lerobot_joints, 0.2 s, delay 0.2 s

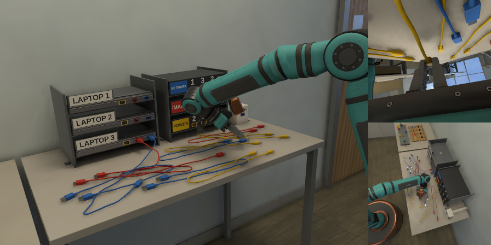R joints -26 15 99 -32 105 140, 644 155 58, -28 -71 -65, 93 -36 0, 12. Camera -329 789 471, 88 -37 -30, -40 -92 -5
{"j1.pos": -26.0, "j2.pos": 14.5, "j3.pos": 99.1, "j4.pos": -32.5, "j5.pos": 104.6, "j6.pos": 139.8, "grip.pos": 11}

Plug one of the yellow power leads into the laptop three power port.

{"j1.pos": -32.4, "j2.pos": 12.0, "j3.pos": 96.5, "j4.pos": -40.6, "j5.pos": 100.9, "j6.pos": 126.4, "grip.pos": 0}
